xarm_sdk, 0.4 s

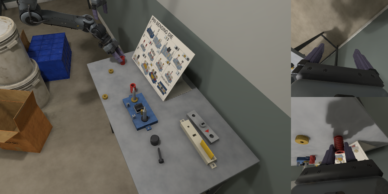R 320 -129 41, 58 -21 -79, 33 94 0, 32. L 151 220 153, 0 0 -100, 48 88 0, 94. Base. Camera 496 -1112 818, -2 65 -76, 100 2 -1
right.set_servo_cartesian([320.1, -129.1, 41.3, -179.8, 38.1, 160.8])
right.set_gripper_position(287)
left.set_servo_cartesian([150.5, 220.3, 153.0, 180.0, -0.1, 151.5])
left.set_gripper_position(850)
base.move(0.0, 0.0, 0.0)

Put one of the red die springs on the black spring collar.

right.set_servo_cartesian([319.9, -129.1, 47.0, -179.7, 38.1, 161.0])
right.set_gripper_position(195)
left.set_servo_cartesian([150.4, 220.3, 153.0, 180.0, -0.1, 151.5])
base.move(0.2, -0.1, 0.0)
